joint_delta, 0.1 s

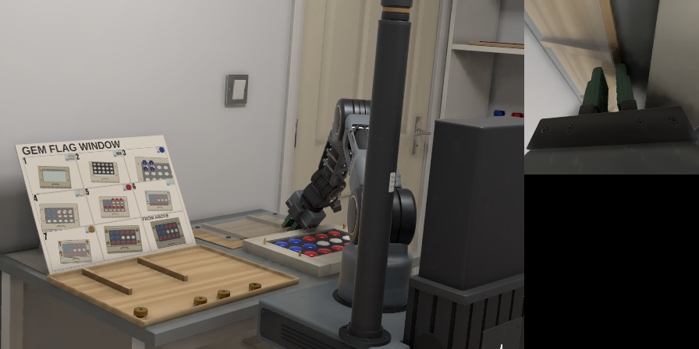R joints 37 55 77 56 29 5, 619 -326 25, 62 3 -78, -78 -4 -62, 14. Torso joints 471. Base. Camera -876 1197 561, 72 -67 -18, -67 -74 7

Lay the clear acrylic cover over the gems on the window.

R502496508518499482486 B500500500
